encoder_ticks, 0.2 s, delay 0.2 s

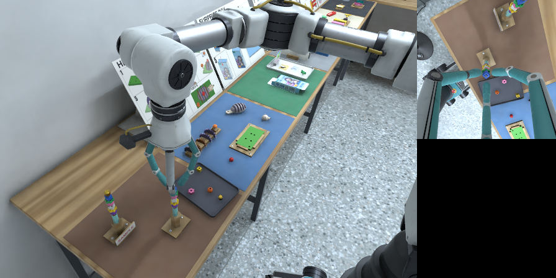R joints 96 10 -85 81 -90 95 -47, 525 104 164, 1 0 -100, 46 -89 0, 22, tips 0 -18 199, 15 9 199, -15 9 199. Torso joints 287. Camera 301 448 671, 29 -68 -67, -91 -42 4
3143,2167,1081,2964,1022,3130,1509,22,0,-18,199,15,9,199,-15,9,199,287

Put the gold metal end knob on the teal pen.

3155,2253,1099,3085,1045,3151,1540,23,0,-18,199,15,9,199,-15,9,200,287
